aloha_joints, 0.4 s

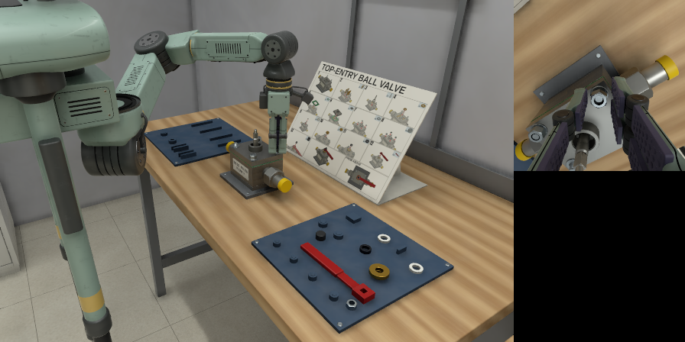R joints -59 111 74 116 64 95 -28, 625 -31 113, 0 0 -100, -55 -83 0, 26. Torso joints 587. Base. Camera 73 -834 534, 46 76 -46, 85 -52 0
[-1.031, 1.935, 1.285, 2.031, 1.115, 1.650, -0.484, 0.21, 0.587, 0.000, 0.000, 0.000]

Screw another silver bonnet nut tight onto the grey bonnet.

[-1.037, 1.942, 1.287, 2.031, 1.112, 1.643, -1.367, 0.21, 0.588, 0.000, 0.000, 0.000]
